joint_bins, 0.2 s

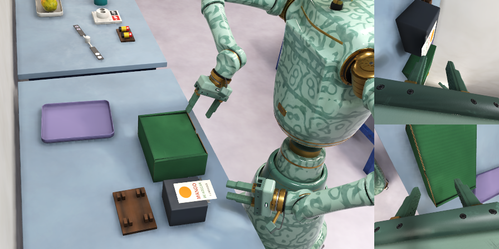R joints 110 9 -116 108 93 -80 37, 461 -5 968, 40 1 -91, 91 2 40, 70. L joints 72 77 -121 108 -91 -47 96, 456 305 917, 81 -57 -14, 17 -1 99, 40. Torso joints 343. Base. Camera 888 1059 1822, -27 -73 -62, -96 27 9

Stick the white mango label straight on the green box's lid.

128 128 128 128 128 128 127 161 117 114 131 118 143 118 120 93 128 128 128 128
